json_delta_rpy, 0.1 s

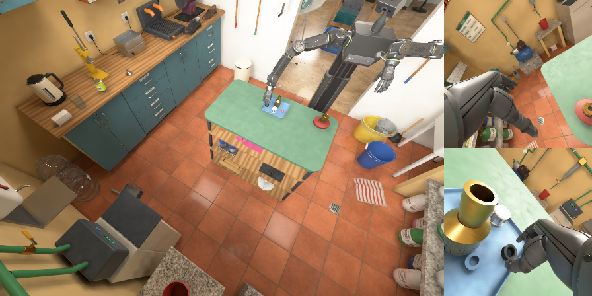R 515 -598 894, -1 0 -100, 100 0 -1, 27, tips 13 12 104, 12 67 106, 5 37 63, -8 34 55, -18 33 50. L 587 -11 1291, 0 0 -100, -100 0 0, 81, tips 13 10 103, 18 -89 104, 3 -90 105, -11 -90 102, -24 -88 86. Base. Camera 1730 -625 2045, -50 -15 -85, -30 95 0

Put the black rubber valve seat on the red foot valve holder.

{"right": {"position": {"x": -0.1, "y": -0.5, "z": -2.2}}}
